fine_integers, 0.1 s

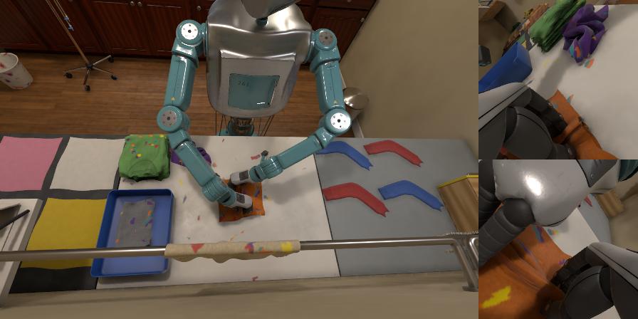R 591 -48 17, 19 0 -98, 2 100 0, 14, tips 15 31 125, 21 63 126, 4 57 125. L 478 -56 16, 0 -1 -100, -8 100 -1, 17, tips 14 -27 125, 21 -60 126, 4 -59 126. Base. Camera 800 -139 905, -44 9 -89, 4 100 9
59068,-4754,1701,333,29455,-5,1413,1542,3067,12488,2132,6273,12601,413,5688,12549,47780,-5649,1628,-1298,31358,-149,1749,1440,-2681,12486,2078,-5970,12579,431,-5889,12560,0,0,0

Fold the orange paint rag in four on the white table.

59065,-4872,1364,326,29475,-62,0,1542,3667,12488,2132,5573,12601,413,5188,12549,47711,-5584,1309,-1283,31387,-120,0,1540,-3381,12486,2078,-5370,12579,431,-5289,12560,-15,25,0
